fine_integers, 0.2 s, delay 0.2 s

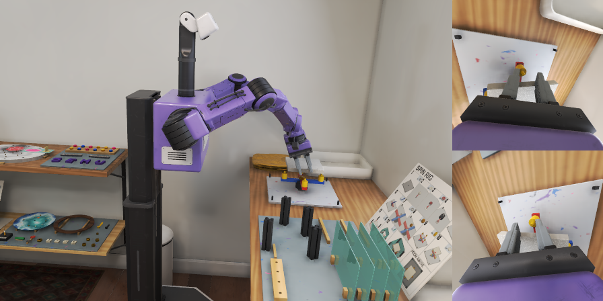R 540 94 136, 33 -9 -94, -94 1 -34, 33. L 545 272 136, 35 2 -94, 94 -4 34, 34. Base. Camera 255 -1446 666, -3 96 -29, 100 4 5
54020,9368,13579,-20484,20935,-4516,3350,54498,27159,13646,20747,20047,3903,3356,0,0,0

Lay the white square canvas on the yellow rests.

53898,9850,12931,-20300,20951,-4502,3324,54400,26529,12866,20653,19972,3672,3332,2,-1,0
